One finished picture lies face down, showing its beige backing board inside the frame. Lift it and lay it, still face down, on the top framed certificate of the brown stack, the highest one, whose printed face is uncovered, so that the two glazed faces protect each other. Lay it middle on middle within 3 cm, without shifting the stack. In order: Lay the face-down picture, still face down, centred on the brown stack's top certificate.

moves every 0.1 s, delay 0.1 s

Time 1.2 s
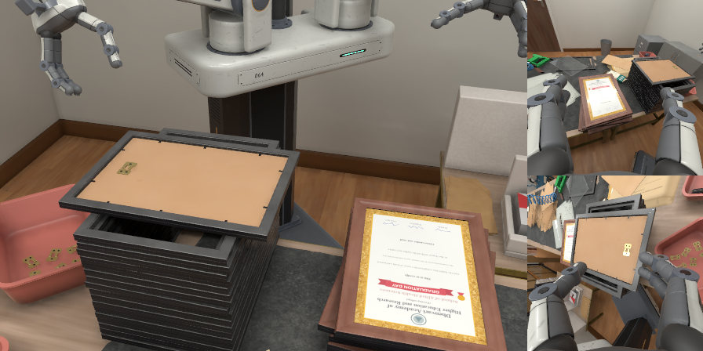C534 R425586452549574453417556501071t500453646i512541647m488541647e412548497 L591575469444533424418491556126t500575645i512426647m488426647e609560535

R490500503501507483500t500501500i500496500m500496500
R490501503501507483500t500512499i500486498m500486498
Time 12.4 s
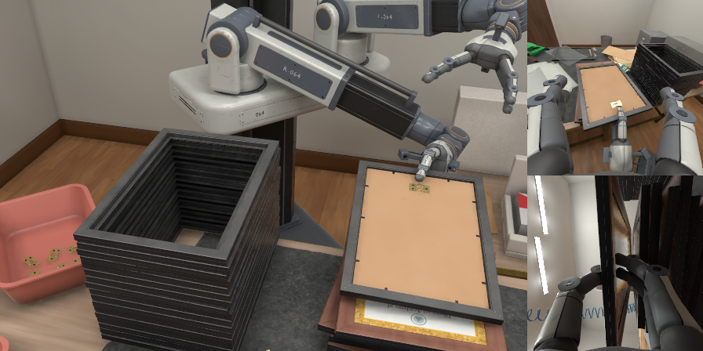C534 R573648460447486416493599488000t500491644i512505645m488506646e583648520 L591601469444533424418491556126t500575645i512426647m488426647e609586535

R499514500
R499508500499500501500
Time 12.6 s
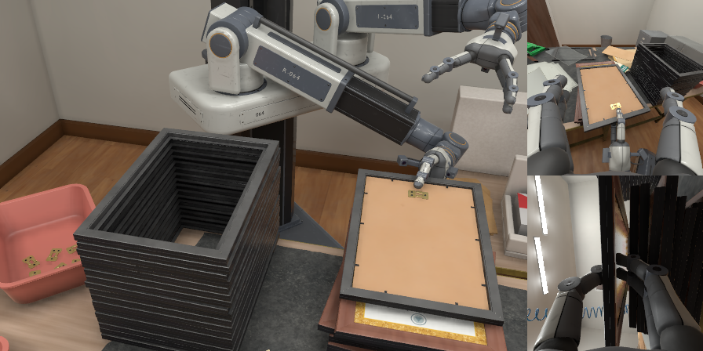C534 R573652460447485416493599487000t500491644i512505646m488506645e584651520 L591601469444533424418491556126t500575645i512426647m488426647e609586535

hold
hold
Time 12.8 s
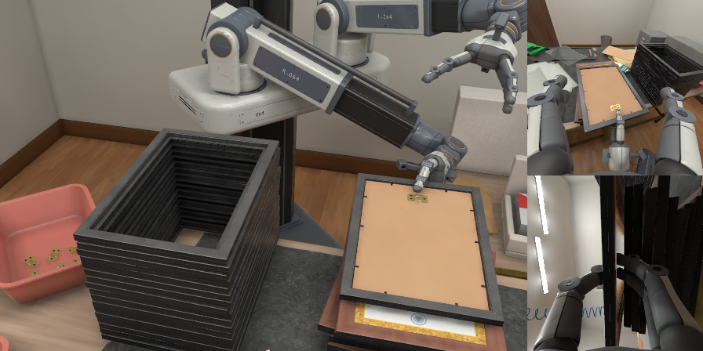C534 R573653460447485416492599487000t500491644i512505646m488506645e584652520 L591601469444533424418491556126t500575645i512426647m488426647e609586535

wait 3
R498498500
hold
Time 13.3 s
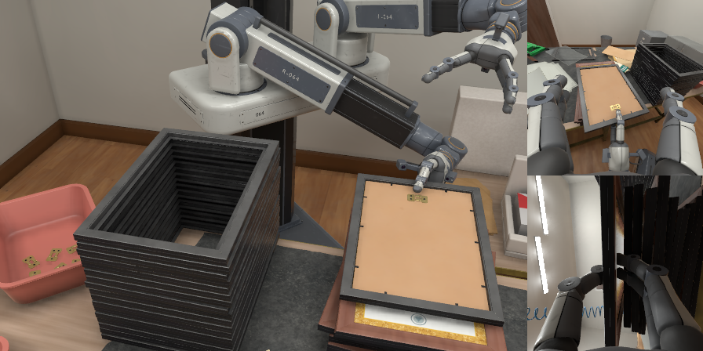C534 R573653460447485416492599487000t500491644i512505646m488506645e584652520 L591601469444533424418491556126t500575645i512426647m488426647e609586535

hold
hold
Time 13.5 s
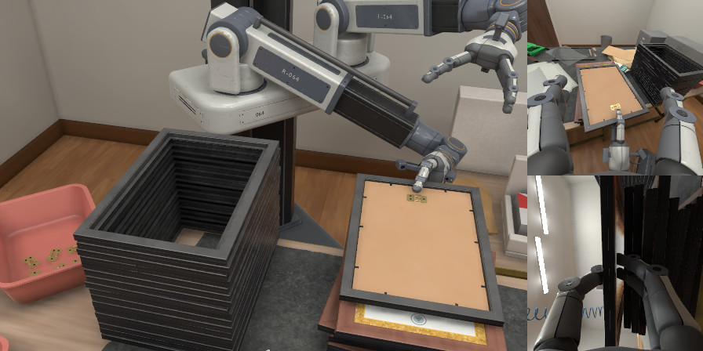C534 R572653460447485416492599487000t500491644i512505646m488506645e583652520 L591601469444533424418491556126t500575645i512426647m488426647e609586535

R499499501t500516492i500488495m500487494
Rt500499500i500499500m500499500
Rt500499500i500501500m500501500
Rt500498500i500503500m500503500
Rt500497499i500504499m500504499
